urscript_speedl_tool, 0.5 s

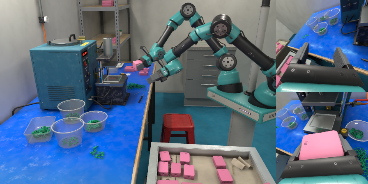R -16 469 1684, -87 42 -27, -30 0 95, 81. L 74 486 1427, -86 30 -41, -21 54 82, 73. Camera 710, -1 37 93, 100 2 0

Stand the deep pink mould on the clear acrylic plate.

speedl(in_tool([0.000, 0.000, 0.000, 0.00, 0.00, 0.00]), a=5) # right
rq_move(49) # right
speedl(in_tool([-0.082, -0.139, -0.009, 0.11, -0.42, -0.79]), a=5) # left
rq_move(17) # left
